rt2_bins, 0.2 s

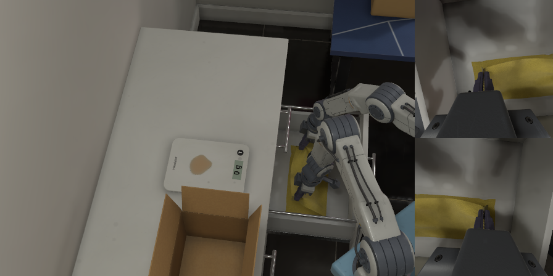R 836 -76 66, 17 17 -97, 70 -71 0, 2. L 694 66 67, 16 15 -98, 70 -71 1, 2. Camera 32 790 1990, 46 -27 -85, -59 -81 -6

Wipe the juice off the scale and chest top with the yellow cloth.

0 119 121 161 128 128 128 254 120 120 161 128 128 128 255
